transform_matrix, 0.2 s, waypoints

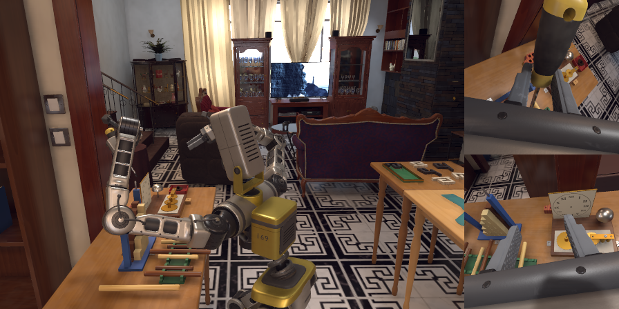R 431 -129 1145, 61 61 -50, 70 -71 0, 58. L 441 243 1213, 74 -37 -56, -24 -92 30, 26. Base. Camera -570 1006 1553, 54 -79 -29, -83 -56 -2
right matrix: 0.359 0.704 0.612 0.431 0.351 -0.710 0.610 -0.129 0.865 -0.004 -0.502 1.145; gripper: 0.058
left matrix: 0.630 -0.239 0.739 0.441 0.085 -0.925 -0.371 0.243 0.771 0.297 -0.563 1.213; gripper: 0.026
base: 0.000 0.000 0.000

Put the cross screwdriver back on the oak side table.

right matrix: 0.359 0.704 0.612 0.431 0.352 -0.710 0.610 -0.129 0.865 -0.004 -0.503 1.145
left matrix: 0.616 0.044 0.787 0.478 0.391 -0.884 -0.257 0.282 0.684 0.465 -0.561 1.190; gripper: 0.000
